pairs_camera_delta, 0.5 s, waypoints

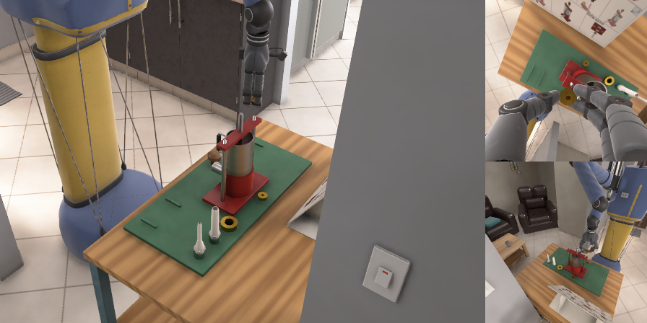R 34 -192 1580, -4 78 62, -15 61 -78, 21, tips 0 -21 175, 15 22 177, -15 22 177. Base. Camera 2030, 5 -78 -63

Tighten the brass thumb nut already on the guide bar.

position x=+3 y=+31 z=+8 rotation rx=+0.2 ry=-7.5 rz=-6.1 grip=-15 thumb thumb_x=+0 thumb_y=+14 thumb_z=-5 index index_x=+0 index_y=-10 index_z=-3 middle middle_x=+0 middle_y=-10 middle_z=-4 | base forward=+0 left=+0 turn_left=+0.0
